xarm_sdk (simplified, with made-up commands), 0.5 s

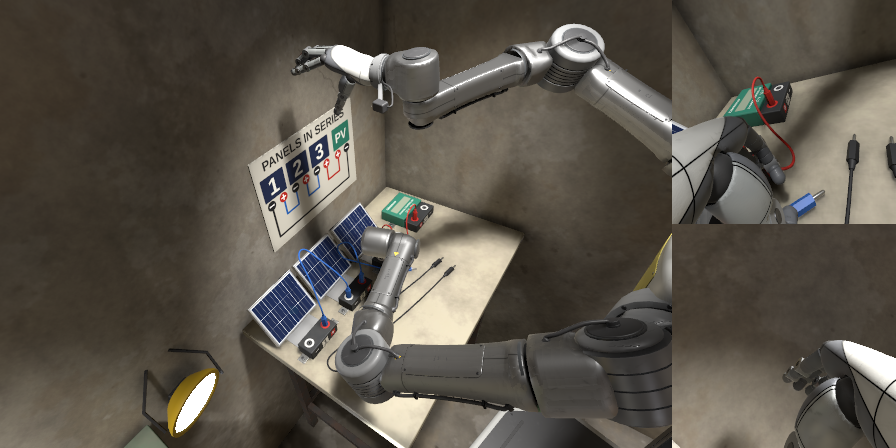R 787 162 594, 73 17 -66, 61 28 74, 104, tips 9 -10 133, 25 112 135, 7 113 135, -11 113 131. L 643 30 47, -17 -17 -97, -64 76 -2, 13, tips 16 -30 122, 18 -72 123, 7 -47 80, -11 -43 71. Base. Camera 124 628 915, 61 -43 -66, -64 -76 -10
right.set_servo_cartesian([787.4, 162.4, 594.4, 131.8, 5.8, 108.4])
right.set_gripper_position(850)
right.move_thumb(8.8, -10.0, 133.1)
right.move_index(24.9, 112.3, 134.9)
right.move_middle(6.5, 112.7, 135.3)
right.move_ring(-11.4, 113.1, 131.3)
left.set_servo_cartesian([643.1, 29.7, 47.0, -178.5, -14.0, -140.2])
left.set_gripper_position(109)
left.move_thumb(16.3, -29.9, 121.7)
left.move_index(17.7, -71.8, 123.1)
left.move_middle(7.0, -47.0, 79.8)
left.move_ring(-10.8, -43.3, 71.2)
base.move(0.0, 0.0, 0.0)

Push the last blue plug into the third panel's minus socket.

right.set_servo_cartesian([787.2, 162.5, 594.5, 131.9, 5.7, 108.4])
right.move_thumb(8.8, -9.9, 133.1)
right.move_index(24.9, 112.2, 134.9)
right.move_ring(-11.4, 113.0, 131.4)
left.set_servo_cartesian([639.4, 26.0, 32.1, -178.4, -14.2, -140.5])
left.set_gripper_position(105)
left.move_thumb(16.5, -30.1, 121.9)
left.move_index(17.8, -71.1, 123.1)
left.move_middle(6.9, -47.1, 80.0)
left.move_ring(-10.8, -43.5, 70.4)
